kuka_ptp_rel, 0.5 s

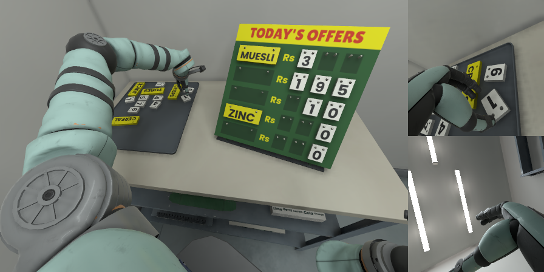R joints 10 11 -36 132 -134 -68 -128, 289 -112 315, 15 44 88, 5 -90 44, 81, tips 13 -10 103, 18 89 104, 3 90 105. L joints 101 79 -119 73 -121 65 -106, 570 571 58, 1 -2 -100, -39 -92 1, 41, tips 13 -12 105, 18 -66 105, 3 -66 105. Torso joints 213. Base. Head 39 42. Camera 141 55 482, 46 47 -76, 62 -78 -10

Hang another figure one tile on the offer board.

R: PTP_REL {A1 0.03, A2 -0.02, A3 0.00, A4 -0.05, A5 0.00, A6 0.01, A7 -0.01}
L: PTP_REL {A1 -3.45, A2 -1.73, A3 0.65, A4 -3.79, A5 1.78, A6 -3.33, A7 -1.63}
L: GRIP(41.1)
